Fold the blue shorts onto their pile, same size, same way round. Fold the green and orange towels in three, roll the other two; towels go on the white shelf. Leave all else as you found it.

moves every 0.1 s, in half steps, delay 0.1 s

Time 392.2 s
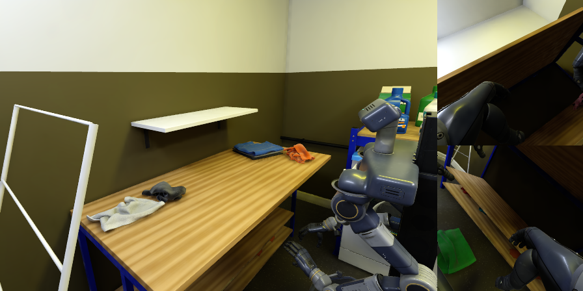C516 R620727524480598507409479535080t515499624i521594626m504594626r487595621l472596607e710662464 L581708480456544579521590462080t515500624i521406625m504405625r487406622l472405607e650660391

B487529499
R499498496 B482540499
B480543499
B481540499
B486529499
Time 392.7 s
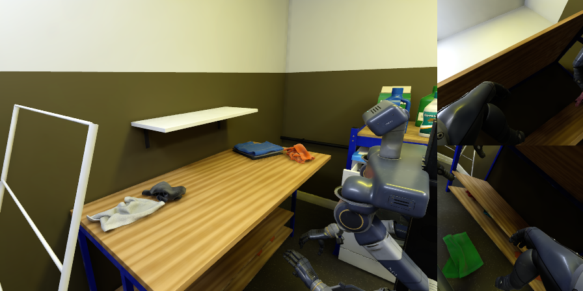C516 R614727504481598508409479535080t515499624i521594626m504594626r487595621l472596607e704662443 L575708461457543579521590462080t515500624i521406625m504405625r487406622l472405607e643660370

B493514500
hold
hold
hold
hold
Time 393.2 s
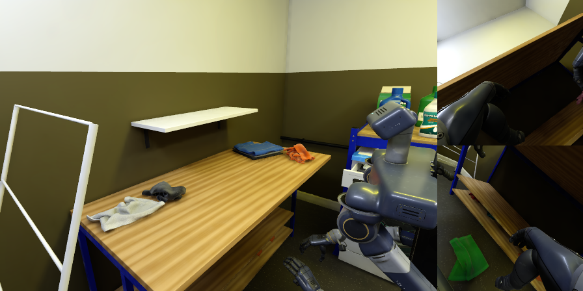C516 R613728499480598507409479535080t515499624i521594626m504594626r487595621l472596607e703662439 L574708456457544579521590462080t515500624i521406625m504405625r487406622l472405607e642660366

hold
hold
hold
R492500506t500508501i500495500m500495500r500494500l500495502 L494504505496500498500t500493500i500505500m500506500r500505500l500503501
R485502514t500514501i500489500m500489500r500487500l500489502 L487508510491500494500t500487500i500512500m500512500r500511500l500509502
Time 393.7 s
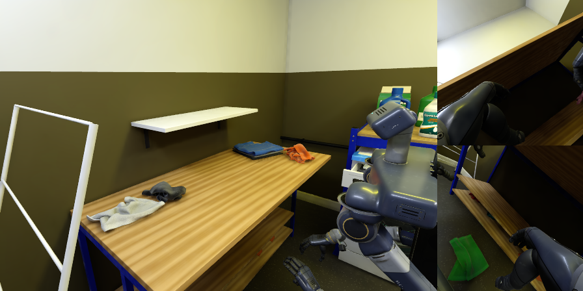C516 R613727498480598507409479535079t515500624i521594626m504594626r487594621l472596607e703662439 L574708455457544579521590461080t515500624i521406625m504405626r487406622l472405607e642661366

R477502519499502498500t500512500i500489500m500488500r500487500l500489502 L480512517486498491500t500487500i500511500m500512500r500511500l500510502
R472504523t500509500i500489500m500488500r500488500l500489500 L474514522480498490500t500488500i500511500m500512500r500511500l500508501
R470504527500502497500t500507500i500496500m500495500r500495500l500495500 L472518526478498487500t500498500i500501500m500501500r500506500l500506500
R467504527500502497500t499502500i500495500m500495500r500497500l500496500 L470520527476498485500t500489499i500506499m500503499r500505500l500506500
R467504527499502498500t500502500 L469520525476498488500t500501500i500501500m500501500
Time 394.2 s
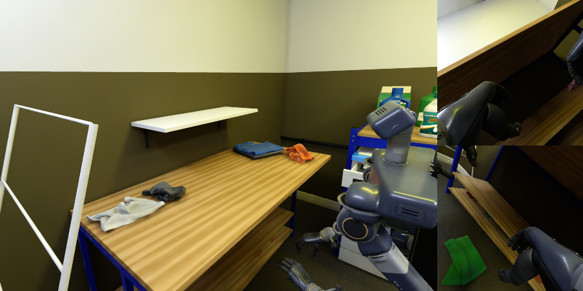C516 R606728505482598508409481537048t515516625i521579626m504579626r487578621l472580609e694669443 L567713461461561569531579447051t515485624i521419626m504420626r487421622l473419609e638663365

R470504527499502498500t500502499m500497499r500499500 L469520525476498488500t500491499i500507499m500505499
R472506526499502498500t501512498i500493499m500496499 L469522525476498485500t500502500i500502500m500503500
R472506523499502498500t500501500i500499500m500500499 L468522524476498485500t500493499i500504500
R474506522499502498500m500501500 L468522524475498486500t500503501i500499501
R475506521499502498500 L469522525475496486500
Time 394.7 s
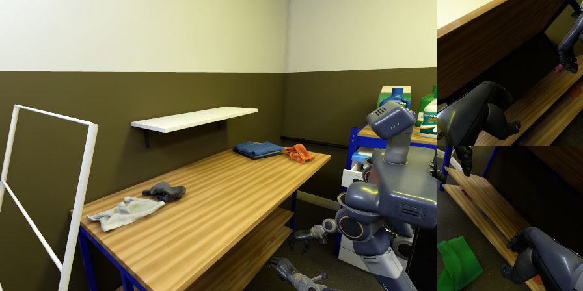C516 R597730512484599506409483539038t515521624i521574625m504575625r487577621l472578609e687675450 L559720467470580552541561432038t515478624i521426625m504424625r487423622l473421609e623669362

R476506518499502498500 L469522525478494487500
R477506519500504497500t500499500 L468522524478494487500t500502500
R478506521499504496500 L469522525478494487500e414520519
R479508518 L471522529478494487500e435522536
R480508517499502498500 L472524526476494485500e452522546
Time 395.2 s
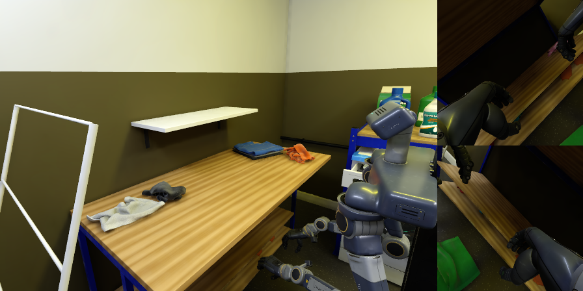C516 R591732518488599506410486541042t515518625i521575626m504576625r487577621l472578609e682679459 L550727474479592532552538423043t515482625i521424626m504424625r487423622l473421609e599675366

R482508516498504497500 L472524526476496485500
R482508513 L472522523480496487500
R485508514499502498500 L475520521482494489500
R490506510 L481516514486496491500
R495504506 L488512511490498493500
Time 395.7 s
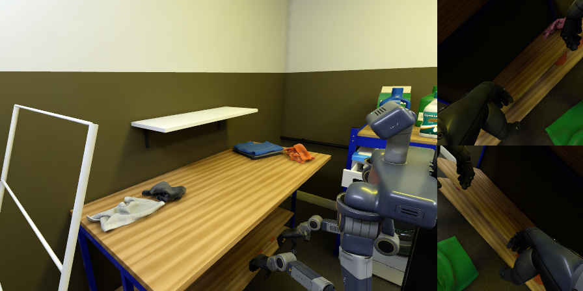C516 R586735522490599504411489543042t515518625i521575626m504576625r487577621l472578609e678681466 L543734480491599512559515420043t515482624i521424626m504424625r487423622l473421609e597681383

R497500502502502499500 L494506505
hold
R500498500500500500500
L500498500500500500500
R502500499
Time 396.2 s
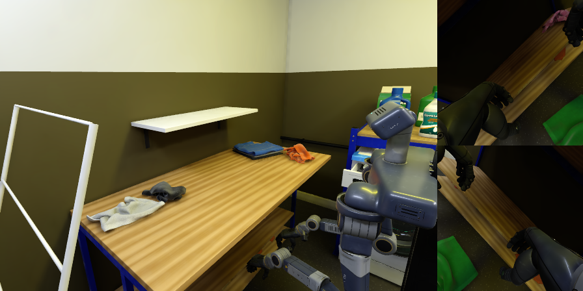C516 R585735522491599505411490544042t515518625i521575626m504576625r487577621l472578609e678681467 L542735480494599509559511420043t515482624i521424626m504424625r487423622l473421609e599682387

hold
hold
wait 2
L502498499
hold
hold
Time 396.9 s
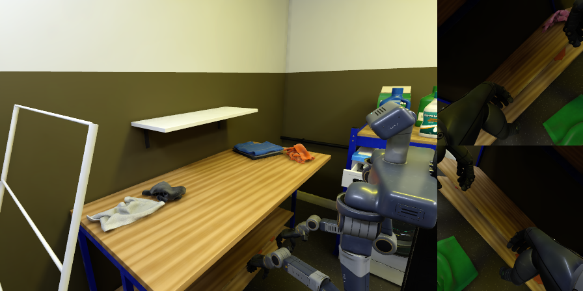C516 R586735522491599505411490544042t515518625i521575626m504576625r487577621l472578609e678681466 L542735480494599509559511420043t515482624i521424626m504424625r487423622l473421609e599682387

hold
R500504500 L502502499
R500510500e497512500 L502510499e498512501
R500518500e498524497 L500520500e498524501
R502528499e499530498 L500528500e498532501
R502534499e500536500 L500534500e500536500
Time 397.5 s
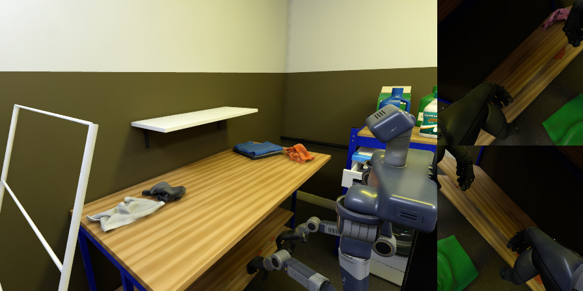C516 R586739522491599505411490544042t515518625i521575626m504576625r487577621l472578609e678686466 L542739480494599509559510420043t515482624i521424626m504424625r487423622l473421609e599686387

R500542500e498540501 L502540499e501540502
R500548500e500542503 L502548499e501542502
R500548500e500542503 L500548500e501542502
R502544499e500542500 L501546502e501542502
R502540499e500542500 L503540500e501542502
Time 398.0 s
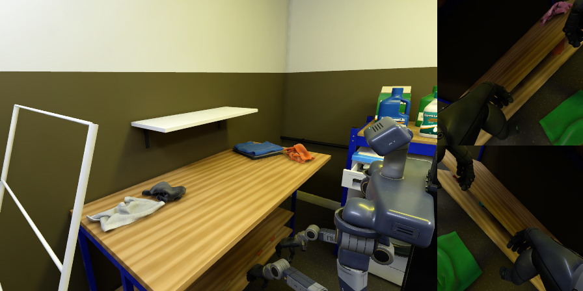C516 R586752522491599505411490544042t515518625i521575626m504576625r487577621l472578609e678697466 L542752480494599509559511420043t515482624i521424626m504424625r487423622l473421609e599698387

R500538500e500542500 L502538499e500542500
R500540500e498542501 L499538498e500542500
R500540500e500542500 L500542500e500542500
R502542499e500542500 L502542499e500542500
R503542500e500542500 L502542499e500542500
